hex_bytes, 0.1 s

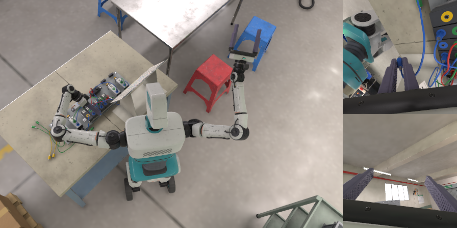R 525 1134 1066, 11 -63 77, 97 23 6, 128. L -314 1818 868, 65 73 -21, -39 56 73, 14. Base. Camera 1995, 9 90 43, 99 -10 0

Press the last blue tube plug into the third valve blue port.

8008008008008008000007F18B57EC7E285FA14FFE800800800
